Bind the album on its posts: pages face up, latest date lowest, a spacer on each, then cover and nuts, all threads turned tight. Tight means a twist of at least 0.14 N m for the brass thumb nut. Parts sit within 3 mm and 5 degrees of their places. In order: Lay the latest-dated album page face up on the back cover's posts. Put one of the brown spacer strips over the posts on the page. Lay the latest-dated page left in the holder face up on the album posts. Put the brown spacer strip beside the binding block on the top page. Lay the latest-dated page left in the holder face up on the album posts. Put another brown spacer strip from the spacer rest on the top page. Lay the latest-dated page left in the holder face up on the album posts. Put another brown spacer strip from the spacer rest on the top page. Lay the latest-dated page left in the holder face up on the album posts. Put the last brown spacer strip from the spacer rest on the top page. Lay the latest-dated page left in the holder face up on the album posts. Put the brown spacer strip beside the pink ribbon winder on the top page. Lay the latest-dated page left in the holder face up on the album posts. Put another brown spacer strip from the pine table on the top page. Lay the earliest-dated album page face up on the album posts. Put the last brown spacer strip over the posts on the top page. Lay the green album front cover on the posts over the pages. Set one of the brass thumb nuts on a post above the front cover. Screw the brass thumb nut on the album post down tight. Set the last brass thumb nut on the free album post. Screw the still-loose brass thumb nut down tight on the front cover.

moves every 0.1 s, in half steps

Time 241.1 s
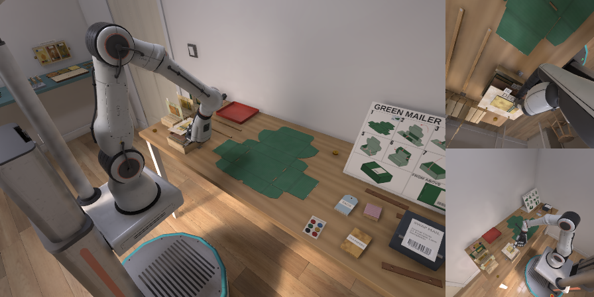C538 R446663502432535565516593467000t522560675i524576678m509564589r485561579l469560572e423538418

R496494500498500496500
R496490502497498492500
R496492502497498494500
R496498498
hold
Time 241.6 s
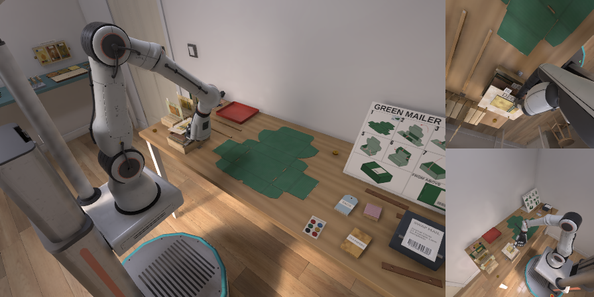C538 R446662502433538564519592465000t522560675i524576678m509564589r485561579l469560572e421538416

R500500496
hold
R500502498
R500502500
R500500502
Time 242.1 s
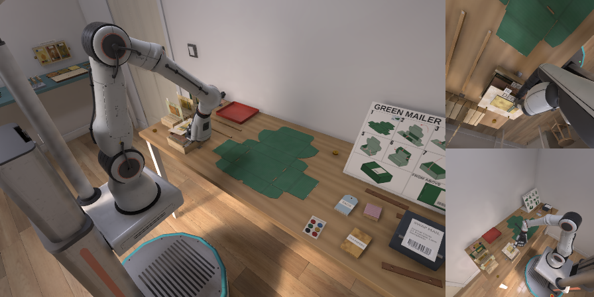C538 R447662502433538564519592465000t522560675i524576678m509564589r485561579l469560572e421538416

R500498504
R498500504
R497500504
R495500505
R494500503t507525490i506467484
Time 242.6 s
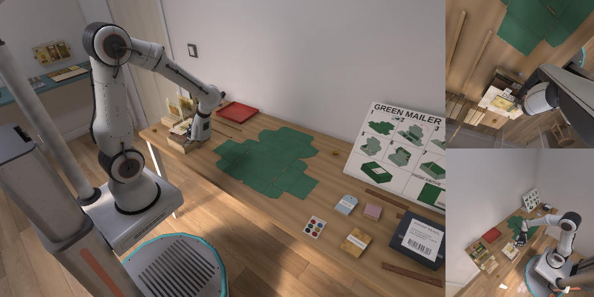C538 R447662502433538563520592465000t522560675i524576678m509564589r485561579l469560572e421538417

hold
hold
R498500498
hold
R498500498
